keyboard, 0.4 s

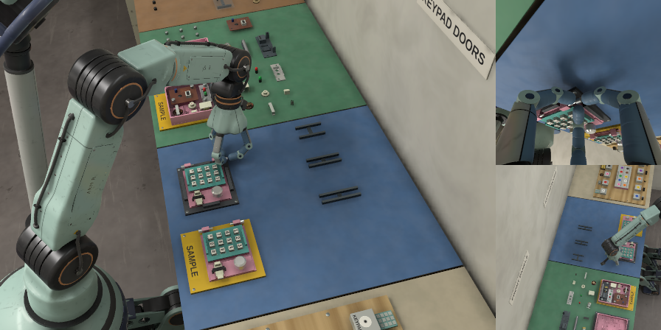R -112 922 855, -12 95 -29, 62 -16 -77, 13, tips 0 -13 133, 12 7 132, -14 8 132. Base. Camera 936, -5 74 67, 100 6 0

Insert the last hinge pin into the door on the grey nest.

> a2 s1 i3 q1 j5 z6 thumb 0 -1 0 middle 1 -1 0
